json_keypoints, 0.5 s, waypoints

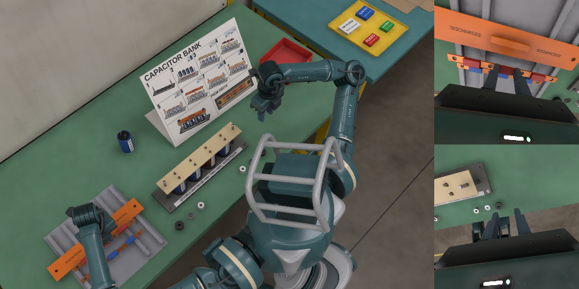R 335 -227 171, -1 -1 -100, 2 -100 1, 33. L 399 423 63, -1 1 -100, 1 -100 -1, 31. Base. Camera -191 476 1394, 39 -35 -85, -69 -72 -1
{"right": {"points": [335.3, -226.1, 291.0, 333.9, -200.7, 170.8, 335.2, -253.5, 171.2]}, "left": {"points": [400.4, 421.8, 182.5, 399.2, 397.1, 62.3, 398.6, 448.4, 62.7]}, "base": [0.0, 0.0, 0.000]}

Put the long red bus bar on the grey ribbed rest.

{"right": {"points": [335.4, -226.5, 290.9, 334.0, -201.1, 170.7, 335.3, -253.9, 171.1]}, "left": {"points": [399.6, 424.9, 151.3, 399.0, 416.4, 31.1, 398.8, 436.7, 31.4]}, "base": [-0.2, -0.2, 0.000]}
